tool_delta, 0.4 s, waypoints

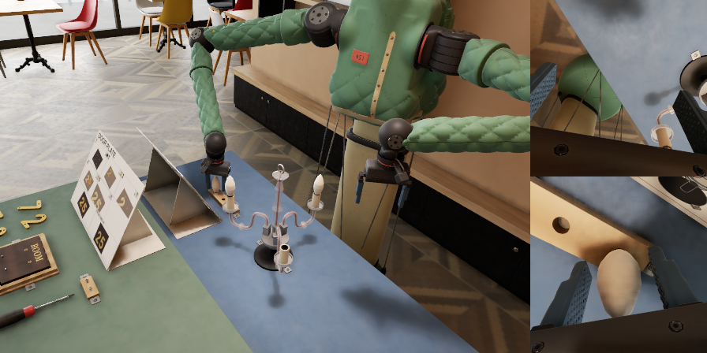R -154 981 1388, 0 100 0, -98 0 19, 54. L 360 675 922, 0 100 0, -99 0 11, 110. Base. Camera 1028, 3 55 83, 100 -5 0

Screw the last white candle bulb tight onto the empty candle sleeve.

R500500500499500500474 L500500500500500500500 B500500500
